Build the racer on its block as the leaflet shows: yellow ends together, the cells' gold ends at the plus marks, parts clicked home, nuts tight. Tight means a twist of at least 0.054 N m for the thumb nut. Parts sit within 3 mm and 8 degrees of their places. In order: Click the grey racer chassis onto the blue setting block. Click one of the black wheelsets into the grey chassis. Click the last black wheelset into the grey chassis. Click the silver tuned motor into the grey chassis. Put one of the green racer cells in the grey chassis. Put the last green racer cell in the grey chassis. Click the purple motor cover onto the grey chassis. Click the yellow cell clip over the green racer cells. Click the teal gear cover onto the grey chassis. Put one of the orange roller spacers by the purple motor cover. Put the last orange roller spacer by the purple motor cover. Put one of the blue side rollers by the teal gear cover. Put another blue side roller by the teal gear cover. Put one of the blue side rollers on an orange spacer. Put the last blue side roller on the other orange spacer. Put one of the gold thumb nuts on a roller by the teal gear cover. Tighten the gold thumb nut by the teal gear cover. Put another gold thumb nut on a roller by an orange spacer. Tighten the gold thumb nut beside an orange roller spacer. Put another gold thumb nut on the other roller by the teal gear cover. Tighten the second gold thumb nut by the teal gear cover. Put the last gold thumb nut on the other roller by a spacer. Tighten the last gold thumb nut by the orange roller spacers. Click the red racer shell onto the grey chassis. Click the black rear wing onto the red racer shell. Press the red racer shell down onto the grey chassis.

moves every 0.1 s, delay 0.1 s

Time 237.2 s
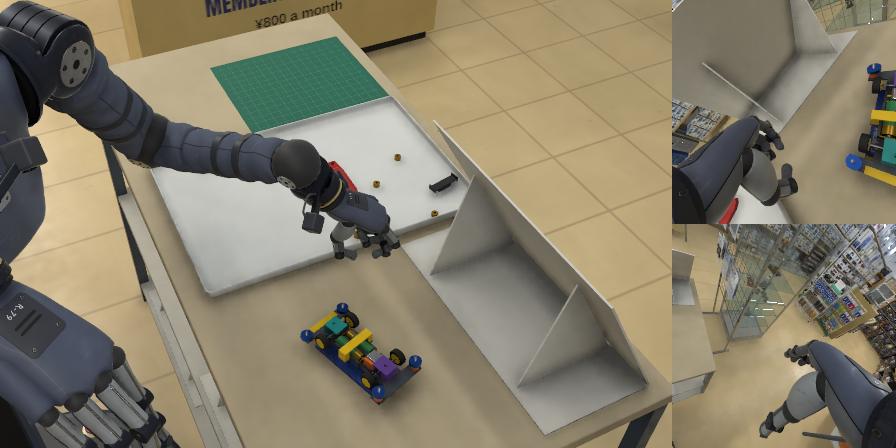C545 R453633337500600500590500457096t515488623i521606624m504606625r487607622l472604602e377615294 L512736480500600500400500490012t518472607i518434608m507456574r490460566l479461560e418704519

L497511550501495500500
L497509540501496500500
L498506528500497500500
L499503515
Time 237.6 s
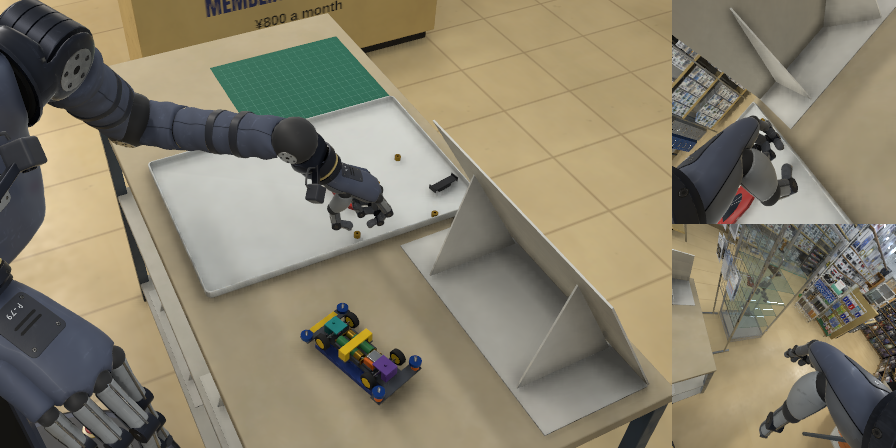C545 R453633337500600500590500457096t515488623i521606624m504606625r487607622l472604602e377615294 L510740499500600500401500484012t518472607i518434608m507456574r490460566l479461560e411701525

hold
hold
hold
hold
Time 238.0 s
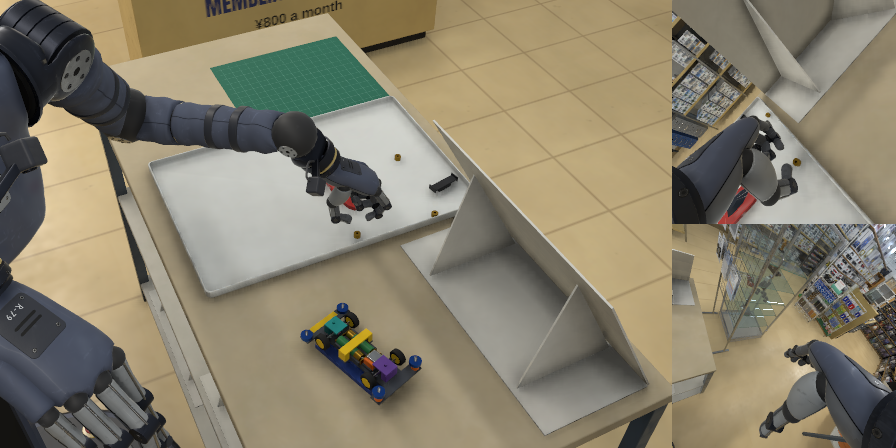C545 R453633337500600500590500457096t515488623i521606624m504606625r487607622l472604602e377615294 L510741501500600500401500483012t518472607i518434608m507456574r490460566l479461560e411701525

L500507499
L500514499
L500517499
L500516500
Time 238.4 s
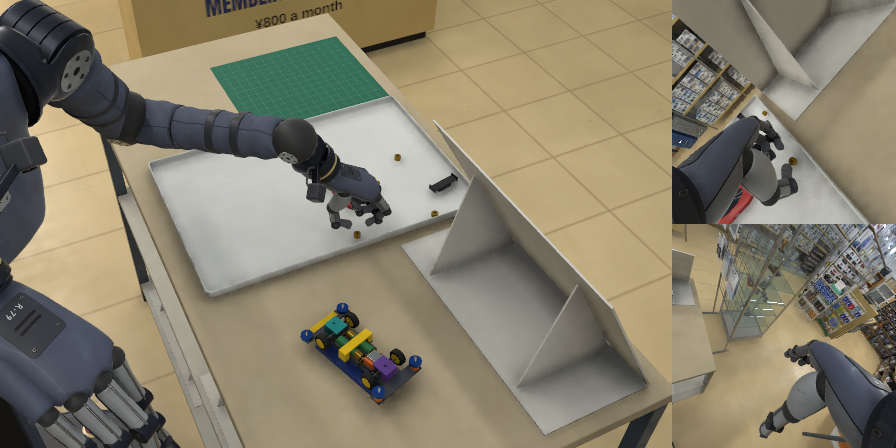C545 R453633337500600500590500457096t515488623i521606624m504606625r487607622l472604602e377615294 L510746501500600500401500483012t518472607i518434608m507456574r490460566l479461560e410702523

L499514500
L499511500
L500507500
hold
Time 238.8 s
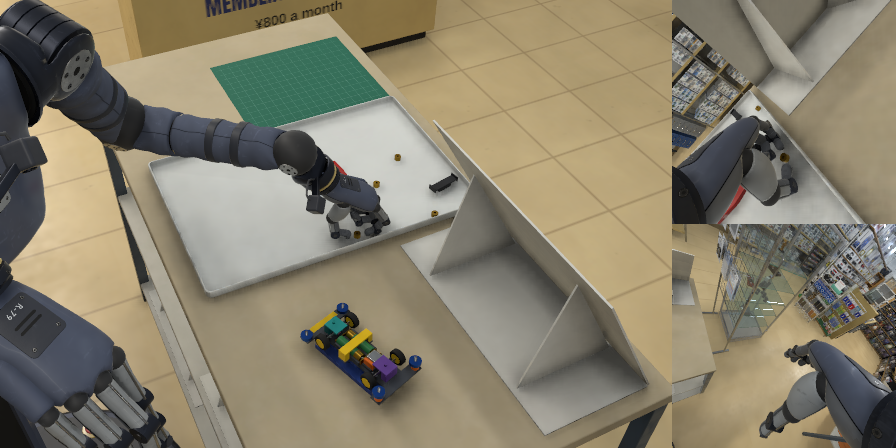C545 R453633337500600500590500457096t515488623i521606624m504606625r487607622l472604602e377615294 L510750501500600500401500483012t518472607i518434607m507456574r490460566l479461560e409703522

hold
Lt500496500i500504501
Lt500495500
Li500505500
Lt500497500i501505500
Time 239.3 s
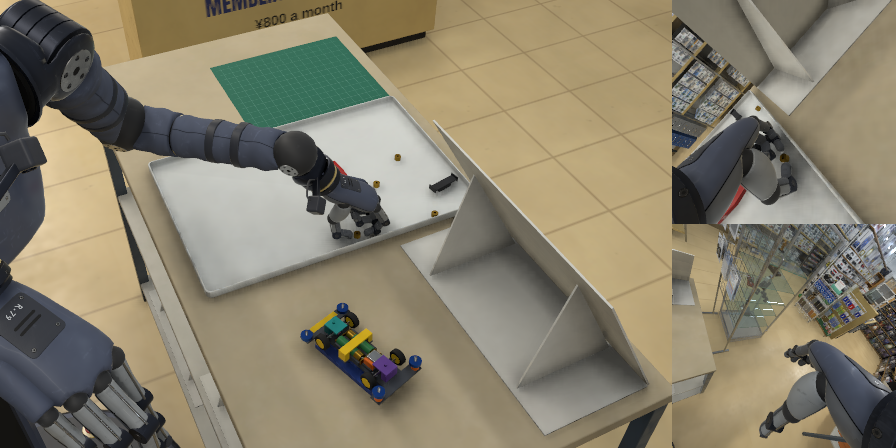C545 R453633337500600500590500457096t515488623i521606624m504606625r487607622l472604602e377615294 L511750501500600500401500483006t518469607i518438608m507456574r490460566l479461560e409703522

Li501505500
Lt500498500i501505501
Lt500502499i499500500
Lt500499498i500501498m500500498r500499498l500500498
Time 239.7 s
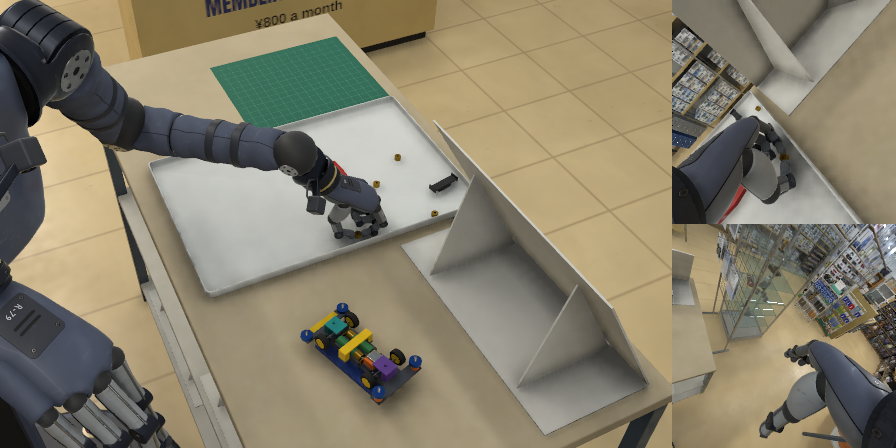C545 R453633337500600500590500457096t515488623i521606624m504606625r487607622l472604602e377615294 L511750501500600500401500483002t518467607i519442608m507456574r490460566l479461560e409703522

Lt500498498i500502498m500500497r500500497
Lt500496499m500500497r500500497l501500497
Li500503500m500500497r500500497
Lm500500497r500500497l501499498
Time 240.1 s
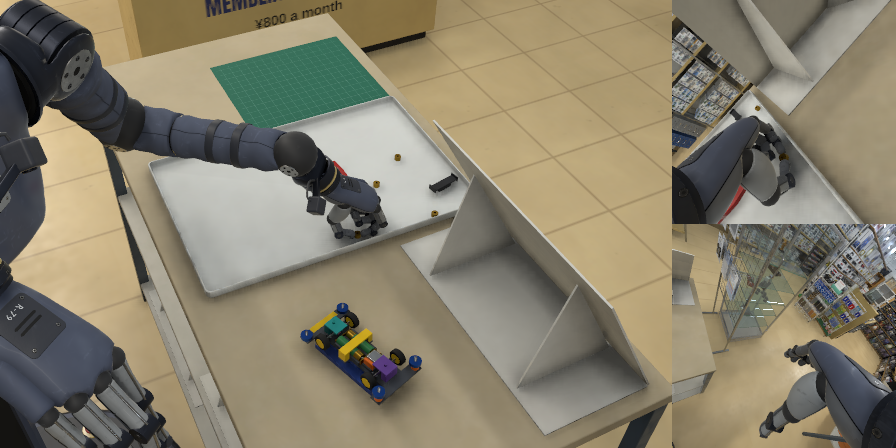C545 R453633337500600500590500457096t515488623i521606624m504606625r487607622l472604602e377615294 L510750501500600500401500483002t517466606i519442607m507456571r490460563l479461557e409703522

Lm500500497r500500497l500500498
L500500500t501497499i501504499m500500497r500500497l500500498
L500496500m500500497l500500498
L500491500
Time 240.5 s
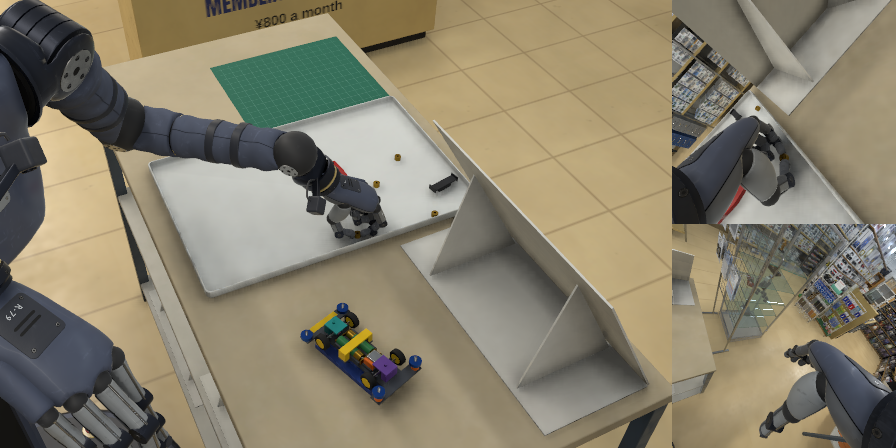C545 R453633337500600500590500457096t515488623i521606624m504606625r487607622l472604602e377615294 L510750501500600500401500483001t518466606i519443607m507456567r490460560l479460555e409703522

L500482499m500499498r500499499l500499498
L499476495500499500500e504495506
L497473480500497500500
L495475465500496500500r499499499
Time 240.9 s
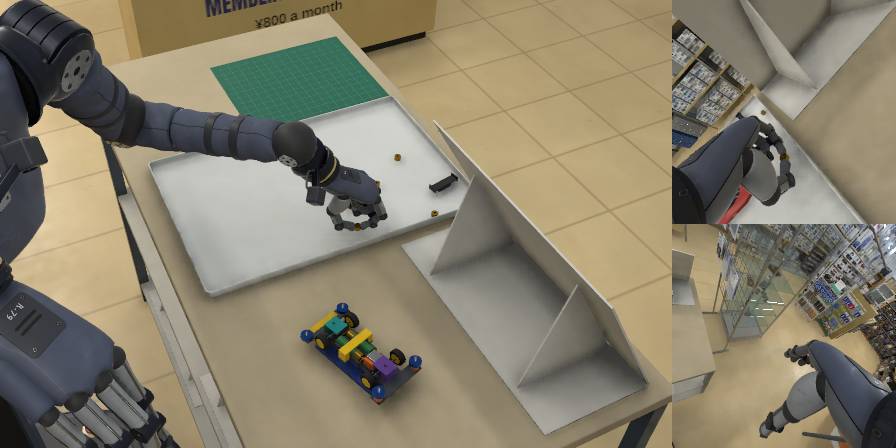C545 R453633337500600500590500457096t515488623i521606624m504606625r487607622l472604602e377615294 L510742499500600500402500482002t518466606i519443608m507455565r490459558l478459553e411702523

L494478454500494500500
L493483450501494500500
L493489448500494501500
L493495448500493501500
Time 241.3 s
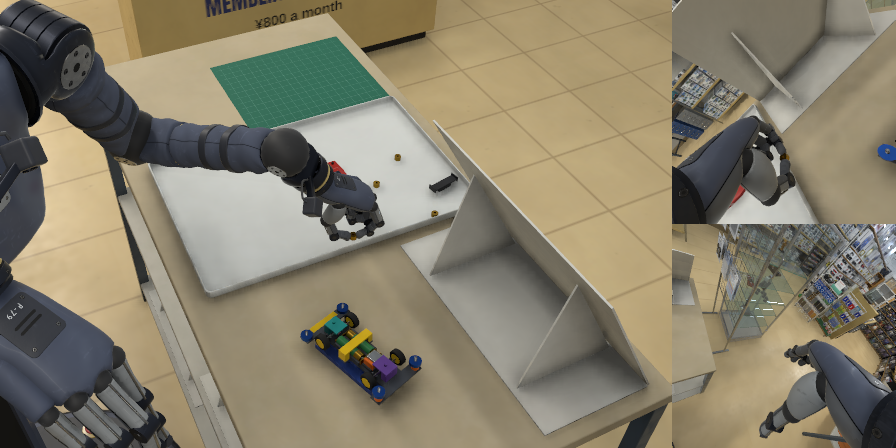C545 R453633337500600500590500457096t515488623i521606624m504606625r487607622l472604602e377615294 L507734479501600500404501474002t518466606i519443608m507455565r490458558l478459552e417709511

L493499450500493500500
L493502453500494500500
L494503463500496500500e509508473
L496502474500497500500e507504482
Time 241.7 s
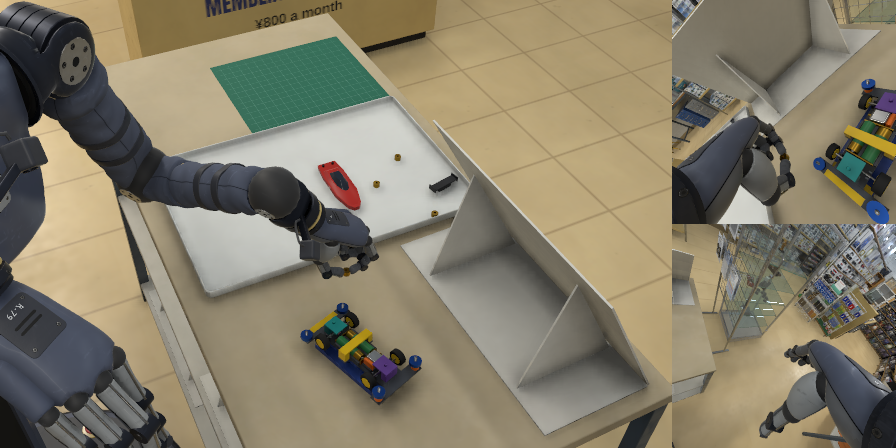C545 R453633337500600500590500457096t515488623i521606624m504606625r487607622l472604602e377615294 L504733458500600500407500464002t518466606i519443608m507455565r490458558l478459552e422714496

L498501487
hold
hold
hold
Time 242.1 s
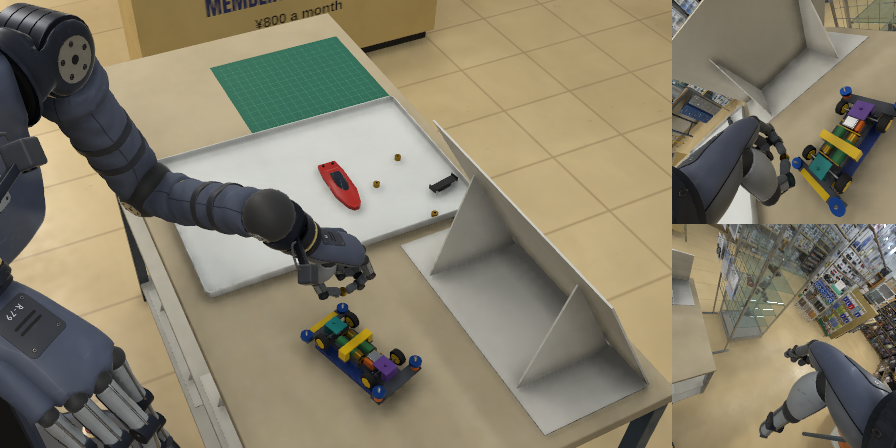C545 R453633337500600500590500457096t515488623i521606624m504606625r487607622l472604602e377615294 L503734454500600500407500463002t518466606i519443608m507455565r490458558l478459552e423715494

L501508501
L501515501
L500515500
L499511500
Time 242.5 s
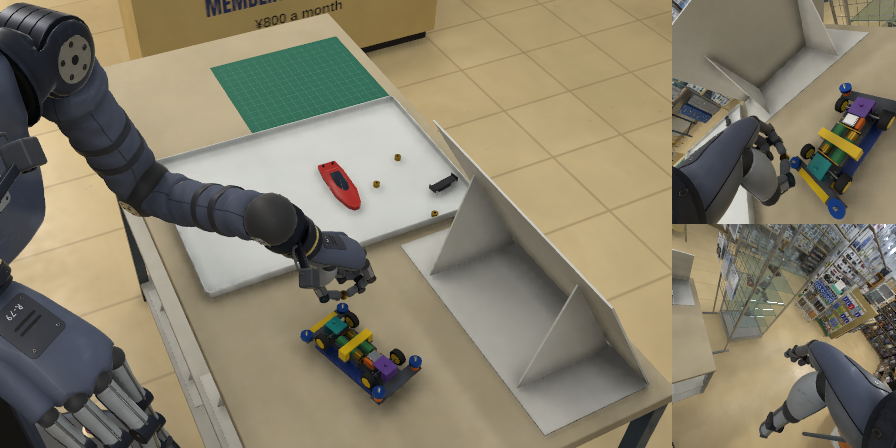C545 R453633337500600500590500457096t515488623i521606624m504606625r487607622l472604602e377615294 L504738454500600500407500463002t518466606i519443608m507455565r490458558l478459552e421715494

L500508500
L500506500
hold
hold
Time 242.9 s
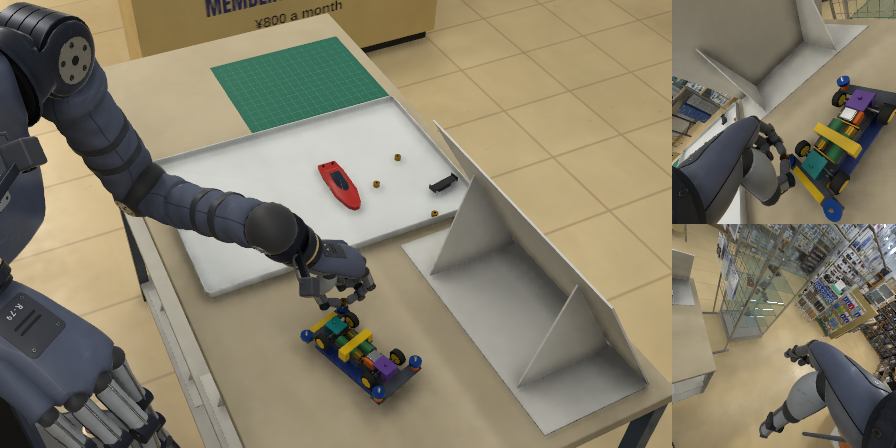C545 R453633337500600500590500457096t515488623i521606624m504606625r487607622l472604602e377615294 L504741454500600500407500463002t518466606i519443608m507455565r490458558l478459552e420715494

L500500500
hold
Lt501496498i501505497r500499499
L500502500t501495498i501506497m500500499l500499499
L500503500t501494498
L500502500500504500500m500500498r500499499
